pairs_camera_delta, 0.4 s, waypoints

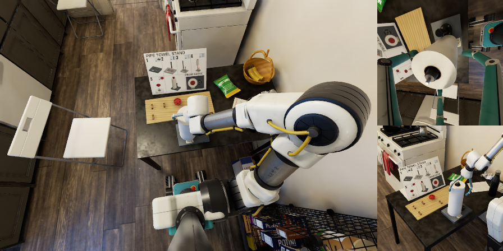R -3 -32 868, -13 12 98, -55 82 -17, 131, tips 0 -72 199, 62 36 199, -63 35 200. Camera 1075, 0 -37 -93

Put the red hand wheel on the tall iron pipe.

position x=+7 y=-14 z=-37 rotation rx=-1.9 ry=+0.6 rz=-2.4 grip=+1 thumb thumb_x=+0 thumb_y=+0 thumb_z=+0 index index_x=+0 index_y=+0 index_z=+0 middle middle_x=+0 middle_y=+0 middle_z=+0
